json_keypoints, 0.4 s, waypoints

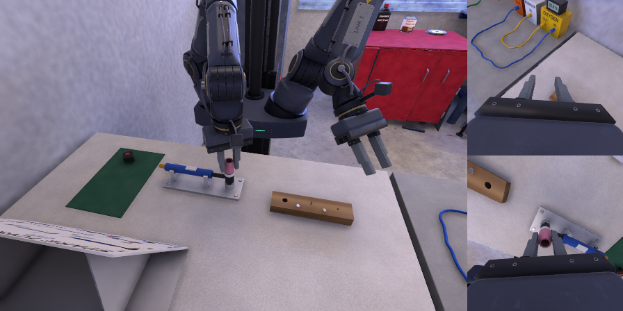R 506 25 93, -1 0 -100, 53 -85 0, 26. L 494 364 149, 61 50 -62, 64 -77 0, 40. Base. Camera 944 154 519, -73 -19 -65, -24 97 -2
{"right": {"points": [506.6, 25.7, 212.8, 493.5, 44.7, 92.8, 518.2, 5.6, 92.8]}, "left": {"points": [421.5, 303.3, 223.5, 513.3, 340.7, 149.5, 475.0, 386.6, 149.5]}, "base": [0.0, 0.0, 0.000]}

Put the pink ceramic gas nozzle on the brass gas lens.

{"right": {"points": [506.5, 25.8, 210.8, 489.5, 51.0, 90.7, 522.2, -0.7, 90.8]}, "left": {"points": [420.9, 303.5, 223.2, 512.7, 340.9, 149.1, 474.4, 386.8, 149.1]}, "base": [0.0, -0.2, 0.000]}
